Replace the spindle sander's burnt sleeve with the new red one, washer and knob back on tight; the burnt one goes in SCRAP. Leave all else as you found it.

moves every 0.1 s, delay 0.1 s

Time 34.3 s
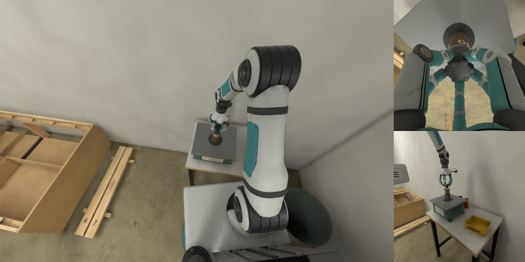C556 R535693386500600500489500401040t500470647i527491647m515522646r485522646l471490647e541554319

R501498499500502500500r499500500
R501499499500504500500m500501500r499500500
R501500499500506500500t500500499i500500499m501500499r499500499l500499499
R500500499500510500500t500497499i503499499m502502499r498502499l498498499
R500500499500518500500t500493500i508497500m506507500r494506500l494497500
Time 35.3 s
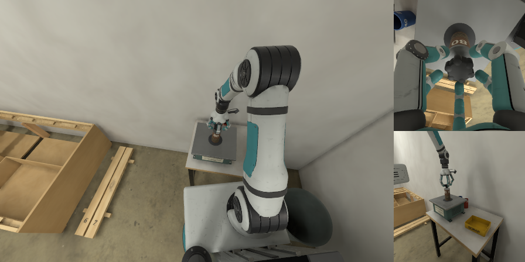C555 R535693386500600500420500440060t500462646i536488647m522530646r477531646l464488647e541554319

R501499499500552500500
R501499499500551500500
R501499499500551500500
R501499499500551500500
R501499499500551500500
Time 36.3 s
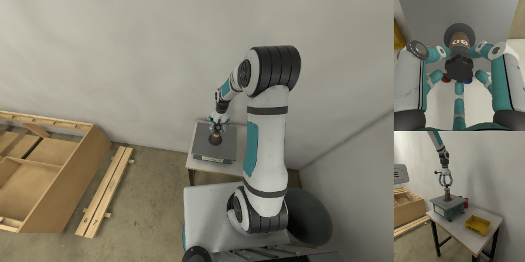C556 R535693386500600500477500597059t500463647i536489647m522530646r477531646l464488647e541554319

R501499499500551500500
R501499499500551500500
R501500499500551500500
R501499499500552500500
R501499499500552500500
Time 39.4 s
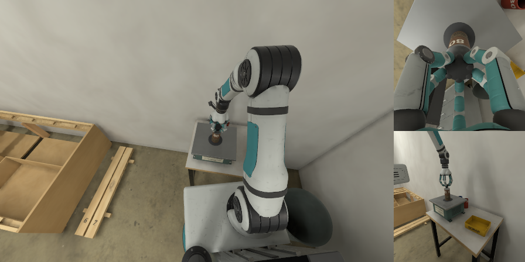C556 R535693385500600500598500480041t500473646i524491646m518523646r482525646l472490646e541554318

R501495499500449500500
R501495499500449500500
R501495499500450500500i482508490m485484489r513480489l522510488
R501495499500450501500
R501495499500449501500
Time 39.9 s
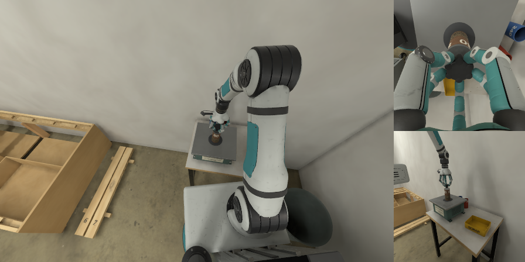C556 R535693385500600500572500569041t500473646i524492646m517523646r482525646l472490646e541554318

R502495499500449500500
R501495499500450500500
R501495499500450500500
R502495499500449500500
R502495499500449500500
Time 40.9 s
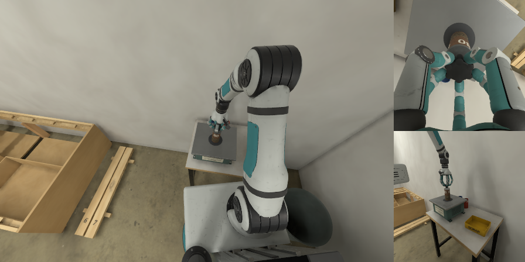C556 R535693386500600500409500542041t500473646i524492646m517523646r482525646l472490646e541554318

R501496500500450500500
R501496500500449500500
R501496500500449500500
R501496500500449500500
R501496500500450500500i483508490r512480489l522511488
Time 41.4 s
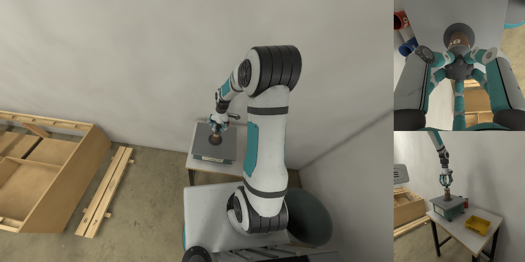C556 R535693386500600500414500449041t500474646i524492646m517523646r482525646l472490646e541554318

R501496499500450500500
R501499499500449500500
R501500499500453500500m484484489l521511489
R501500499500471500500
hold
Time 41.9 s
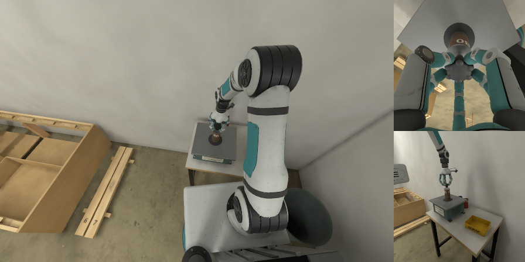C555 R535692386500600500486500401041t500474645i524493645m516524646r481525646l472490646e541554318

hold
hold
R501489498t500512494i484507492
R501480498
R503478497
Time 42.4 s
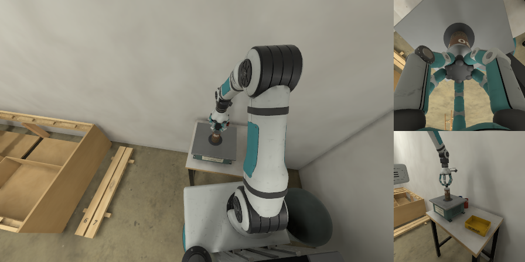C556 R535689386500600500490500401041t500474645i524493645m516524646r481525646l472490646e541551315

R505482493500502500500
R512492486500505500500
R520502477500509500500
R526510469500512500500i485507492l521512488
R529514465500513500500
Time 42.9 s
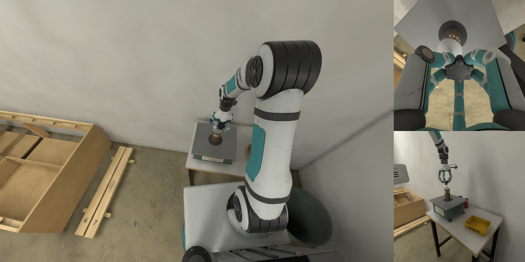C556 R541685378500600500480500402041t500474645i524493645m516524646r481525646l472490646e544547309

R529518465500514500500
R527520468500513500500
R521525475500509500500
R515531482499506500500
R508537490499504500500
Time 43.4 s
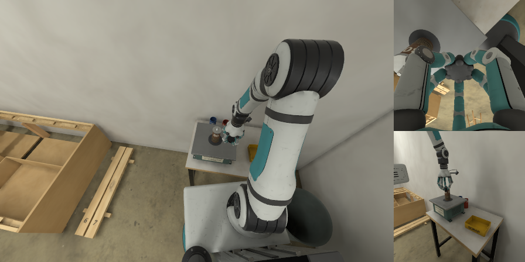C555 R555698363500600500459500409041t500474645i524493645m516524646r481525646l472490646e550549312

R503541496
R501542498t499512494i486506493r514479488l521513488
R500539499
R500528499
R501517499
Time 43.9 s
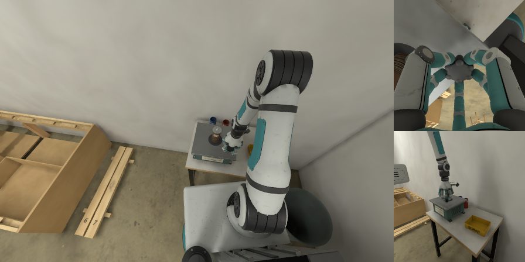C556 R556720360500600499457499410041t500474645i524493645m516524646r481525646l472491646e552562327

R501511499501500500500
R500507498
R500503499
hold
Rt499511495i487506494m484484489
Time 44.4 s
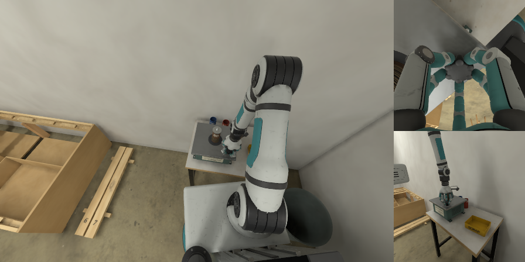C555 R556725361500600500457500410041t500474645i524493645m516524646r481525646l472491646e553565330

hold
Rt499508496i490505495m487488492r510484491l517509491
Rt500503499i496502499m496496498r504494498l506503498
Rt500499500i500500499m500500501r500500501l499500500
Ri501500500m500501500r500501500
Rt500499500
Ri501500500m500500499r500500499l499500500
Rt500497500i503499500m501502500r498501500l498499500
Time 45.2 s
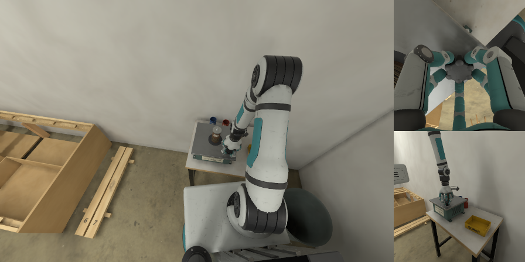C555 R556725361500600500457500410046t500472646i526492646m518525647r480527647l470490647e553565330

Rt500492500i509497500m504506500r496505500l494498500
Rt500488500i513496500m507509499r494508499l491497499
Rt500489501i512496501m506508500r495508500l491497500
Rt500493501m504505500r497504500l495498500
Rr500501500
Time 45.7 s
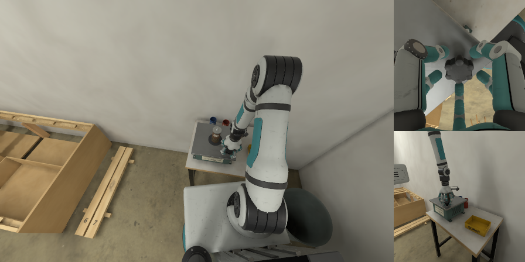C555 R556725361500600500457500410068t500459646i539488646m524534646r474535647l460487647e553565330

R501498499t500498500m501500500l499500500
R501492499
R500483499500501500500r500499500
R500471499500504500500
R501462499500508500500
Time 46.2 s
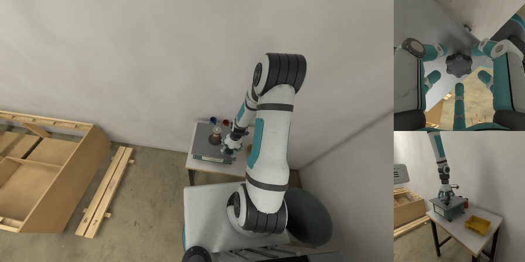C556 R556718360500600500454500411069t500457647i540487647m525534647r475535646l460487647e552560325

R501459499500510500500
R499459501500510500500
R495462506500511500500
R491467511500511500500
R484473519500510500500
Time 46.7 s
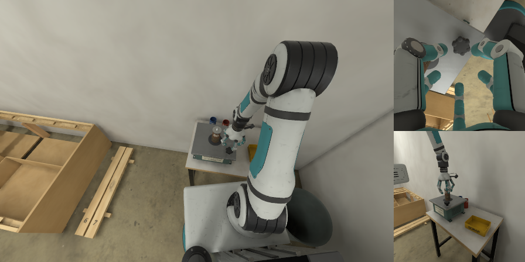C555 R554697363500600501437501422069t500457647i540487647m525534647r475534646l459487647e549547310

R479478526499510500500
R475481531500511500500
R473484532500511500500
R475489529500509501500
R479494525500508501500
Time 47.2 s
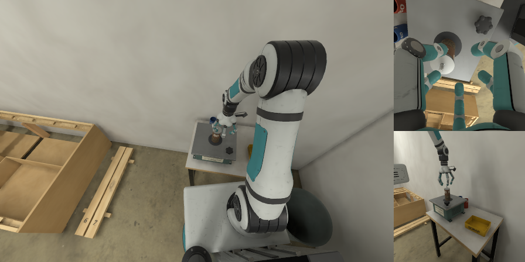C555 R540687380500600500423500436069t500457647i540487647m525534647r475534646l459487647e543549312

R485503519500506500500
R491512512501504500500
R497519505
R500523500
R501522499
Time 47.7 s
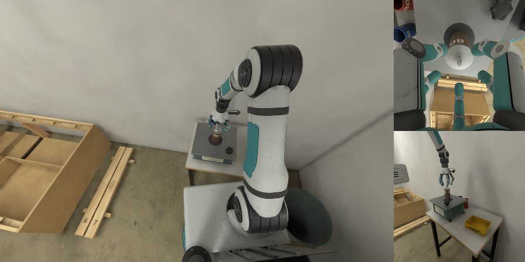C555 R535695386501600500419500441069t500457647i540487647m525534647r475534646l459487647e541555320

R501518499
R501514499
R501510499
R501505498
hold
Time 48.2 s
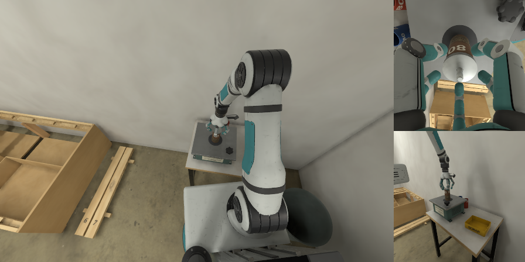C556 R535702386500600500419501441069t500457647i540487647m525534647r475534646l459487647e540558324

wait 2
Rt500502500i498500500m499499500r501499500l502501500
Rt500505500i495501500m497496500r503496500l505502500
Rt500508500i492502500m495493500r505494500l508503500
Rt500510500i490503500m494491500r506492500l510503500
Rt500501500i498501500m499499500r501499500l502500500
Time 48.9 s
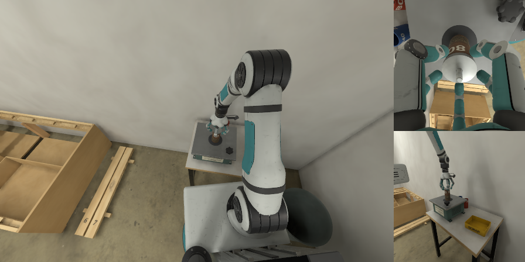C556 R535702386500600500419501441058t500463647i535488647m522530647r478530647l465489647e540558324

Rt500503499i494502498m496495498r504495498l506502498
Rt500507497i489504495m493491495r507491496l512504495
Rt500510496i485505494m491488494r509488494l515505494
R501498499
R501493499
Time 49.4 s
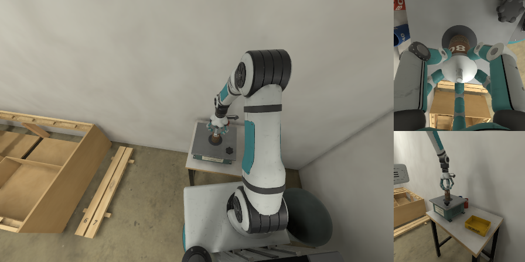C556 R535702386500600500419501441051t500467646i532489646m520528646r480528646l467489646e540558324

R501488499
R501482499
R501478499r507489495
R502477499
R504478496499502500500
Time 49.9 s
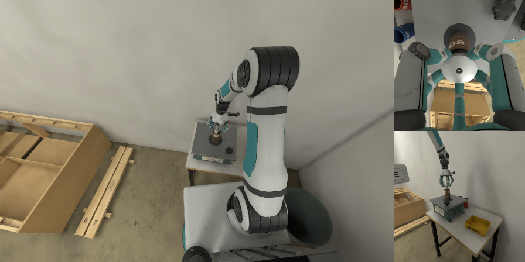C555 R535692386500600501419501441051t500467646i532489646m520528646r480527646l467489646e541553318

R509484489499506500500
R515492482500510500500
R522500474500514500500
R526504469500517500500
R528506467500518500500
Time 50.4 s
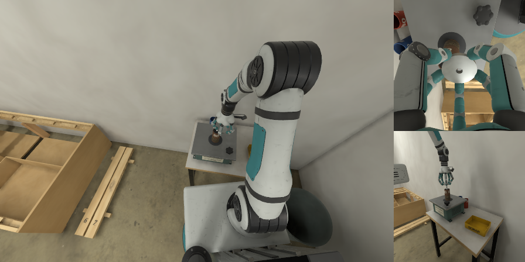C555 R544689375500600500408500460051t500467646i532489646m520528646r480527646l467489646e545548310

R527507467500517500500
R523511471500515500500
R519515477500513500500
R513521485500508500500
R507523492500504500500
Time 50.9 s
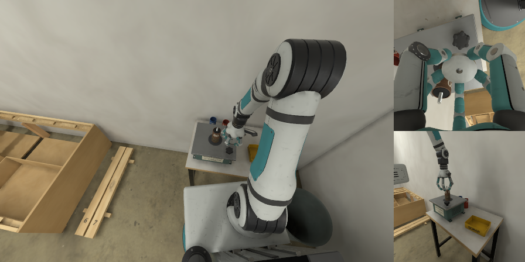C555 R555697362500600500401500485051t500467646i532489646m520528646r480527646l467489646e550547310

R503515496
hold
hold
Ri487506494m493488495l514506494
R500501499
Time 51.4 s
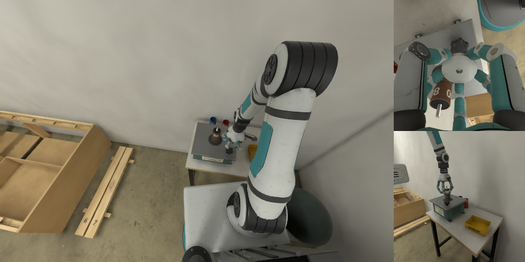C555 R556701360500600500401500486051t500467646i532489646m520527646r480527646l467489646e551549312

R500511500
R500520500
R501524499
R501525499
R501524499
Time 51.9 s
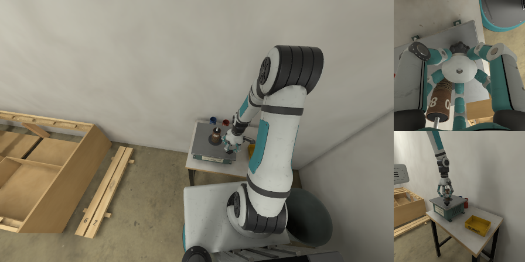C555 R556712361500600500401500486051t500467646i532489646m520527646r480528646l468489646e552556321

R500522499
R500517499
R500511499
R501507499
R501506499
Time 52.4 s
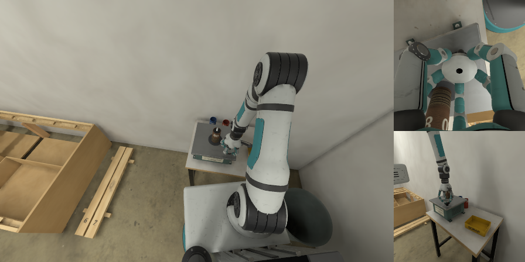C555 R556721361500600500401500486051t500467646i532489646m520527646r480528646l468489646e552562327

R501503499
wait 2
R500500499t500506498i490505496m494491496r505491496l510504496
Rt500502499i497502499m498497499r502497499l503501499
Rt500499500i501500500m501500500r500501500l499500500
hold
Rt500499500m501500500r500501500
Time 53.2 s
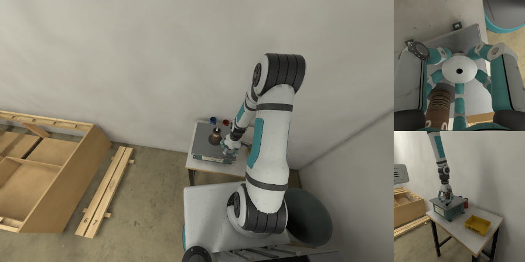C555 R556722361500600500401500486054t500465646i534489646m521529646r480529646l466489646e552563328

Rt500499500i501500500m500501500r499500500l499500500
Rt500497500i503499500m501503500r498502500l497499500
Rt500495500i506498500m503505500r496504500l494498500
Rt500495500
Rl497499500
R501498499t500498500
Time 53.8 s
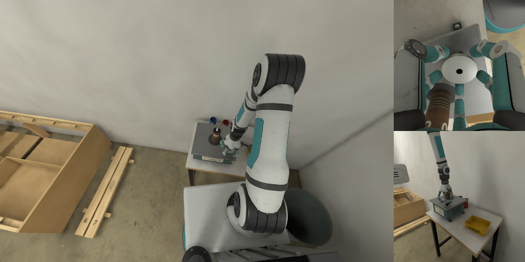C555 R556722361500600500401500486065t500460646i539487646m524533646r476533646l461487646e552563328

R501492499t500499501
R501483499t500499501i500500501
R500472499
R500464499
R500461500
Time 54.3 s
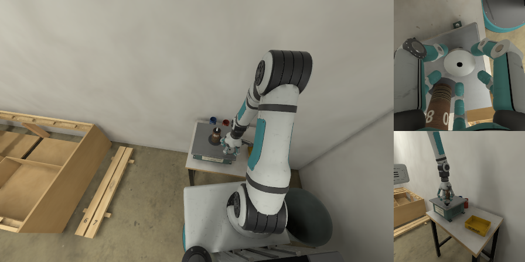C556 R556713360500600500401500486067t500458647i540487647m524534646r476534646l460487646e551555319

R498461502
R493465507
R489470514
R483476522
R477480528
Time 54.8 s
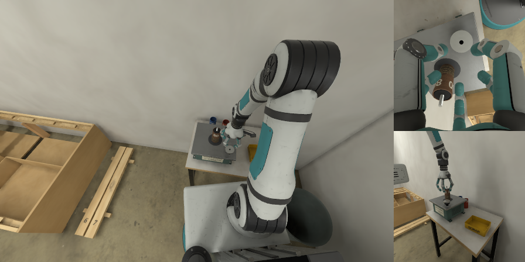C555 R552694366500600500401500486067t500458647i540487647m524534646r476534646l460487646e548547309

R474483531
R474485531
R477490528
R481496523
R487506515
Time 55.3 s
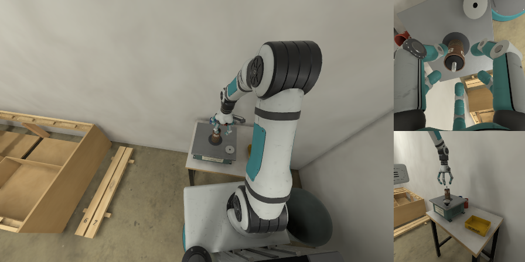C555 R538687382500600500401500486067t500458647i540487647m524534646r476534646l460487646e542550314

R493514509
R498521503
R500525500
R501525499
R501524499
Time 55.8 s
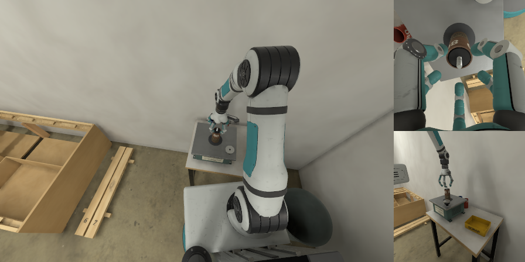C556 R535697386500600500401500486067t500458647i540487647m524534646r476534646l460487646e540557322

R501521499
R501518499
R501513499
R501509499
R501505498
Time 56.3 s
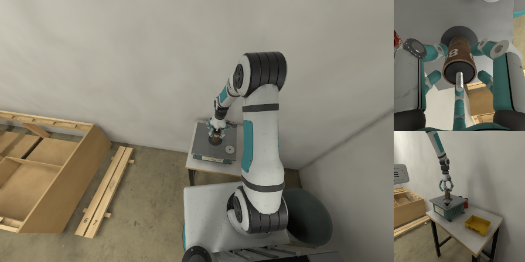C556 R535707386500600500401500486067t500458647i540487647m524534646r476534646l460487646e540562327

hold
hold
hold
Rt500504500i496501500m499498501r501498501l503501501
Rt500507500i493503500m497495501r503495501l506502501
Rt500510499i490503499m495492500r505493500l509503500
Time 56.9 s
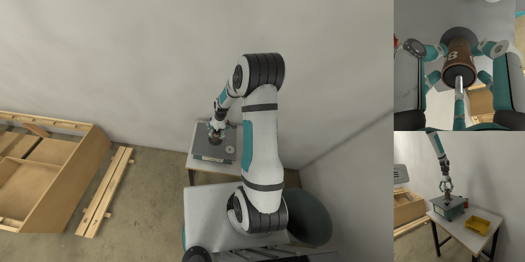C556 R535708386500600500401500486065t500460647i538487647m524533647r476533647l461488647e540562327

Rt500505500i494502500m494491500l506502500
Rt500505500i495502500m496495500r504496500l506502500
Rt500499500i496501500m497497500r503496500l502500500
Rt500503499i495502498m497496498r503497499l505502498
Rt500508497i489504495m493490495r507491496l512504495
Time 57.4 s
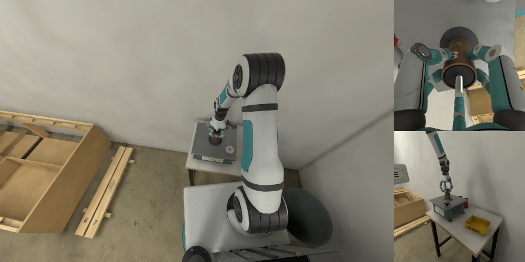C556 R535708386500600500401500486050t500466647i531490647m519526647r480527647l468489647e540562327

Rt500514494i483506491m489485491r510486492l518506491
Ri483506492r510485492l519506492
R501495500l518506492
R501487500
R501476499
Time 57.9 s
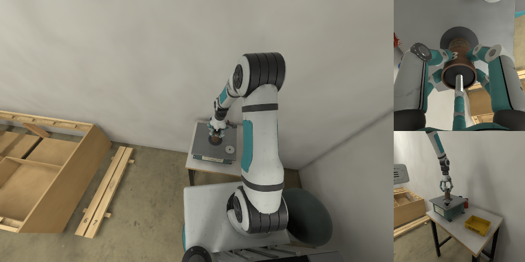C556 R535706386500600500401500486046t500469646i529491646m518525646r481526646l470489646e540561326

R501466499i483505493
R501459500
R501457500m490487493l517509492
R501457499
R501456499t500511496i484504493r508484492l516510492
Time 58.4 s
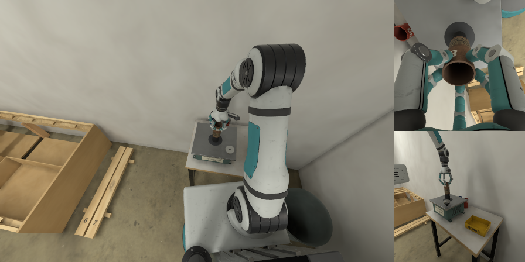C555 R535685386500600500401500486046t500469645i529491646m519524646r482527646l470488646e541550314

R502458499
R504461499
R511470498
R521482496r507483492l516511492
R531495494
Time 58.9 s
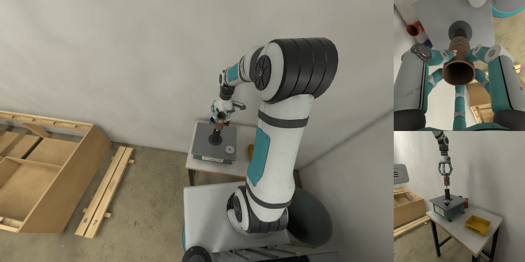C555 R540667385500600500401500486046t500469646i529490646m519524646r482527646l470489646e544544304

R540506494
R547514493
R549518491
R549518491
R549517492m489488493r506482492l516512492
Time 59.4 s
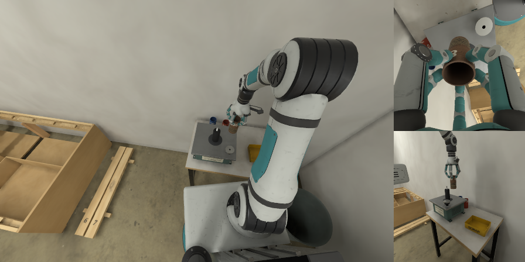C555 R564675381499600500401499486046t500469646i529490646m519524646r482527646l470489646e552545305

R548517492
R548517492
R549517492
R548518491
R548518492l516513492
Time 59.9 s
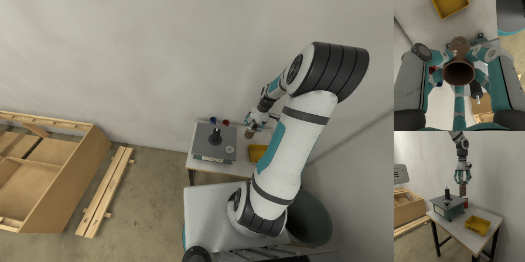C555 R591685377499600500401499486046t500469646i528491646m518525646r481527646l469489646e564550310

R548517492
R546518492
R544519492
R539521493i485503494m490487494r506481492l516514492
R532525494
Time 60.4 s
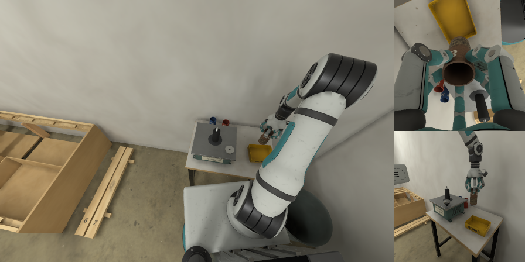C555 R616696373499600500401499486046t500469646i528491646m518525646r481527646l469489646e578559315

R524529496
R516533497
R509536498
R503538498
R500540498
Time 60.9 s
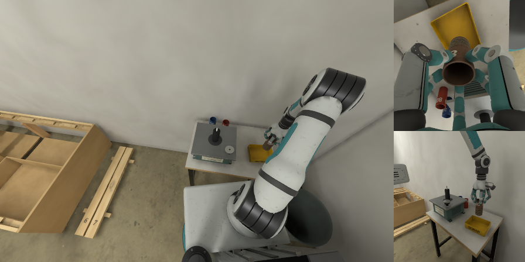C555 R624716372500600500401499486046t500469646i528491646m518525646r481527646l469489646e588572322

R500541499i486503494l516515492
R499531499
R499513499
hold
R499498498
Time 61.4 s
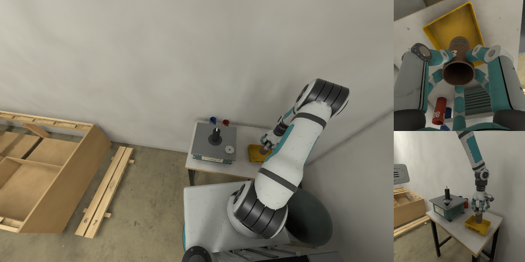C556 R624729372500600500401500486046t500470646i528491646m518525646r481527646l469489647e591581326

hold
Rt500510496m491488494r505480492l516515491
hold
R498499499
hold
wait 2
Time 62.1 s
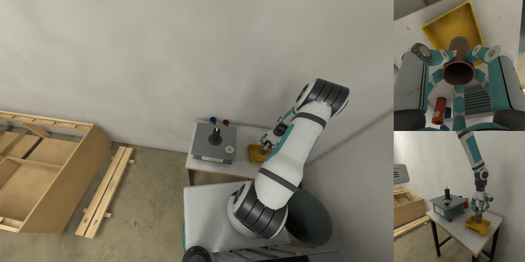C555 R624729372500600500401500486047t500470646i528491646m518525646r481527646l469490646e591581326

R499510499
R499521499i487503495r505480491l516516491
R500524499
R500521500
R499515499
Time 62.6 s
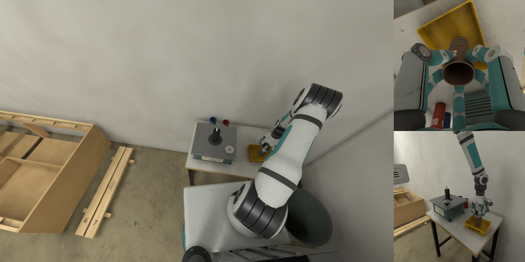C556 R623739372500600500401500486047t500470646i528491646m518525646r480527646l469490647e593589329

R499509499
R500507499
R500505499
R499502499
R499500499
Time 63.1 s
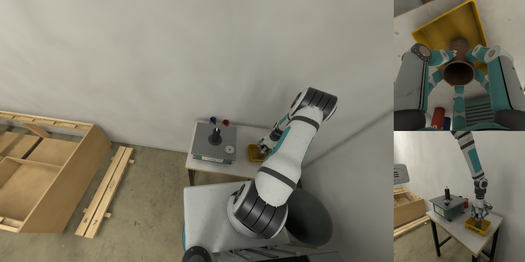C555 R624743372500600500401500486047t500470646i528491646m518525646r481527646l469490646e593592330

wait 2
Rt500508497i490502496m492491495r507485493l514510493
Rt500503499i496501499m497496499r502493498l505505498
Rt500499500i501500500m500500501r499500500l499500500
Rm500501500r499500500
Rt500499500r499500500l499500500
Ri500499500m500500499r499500500
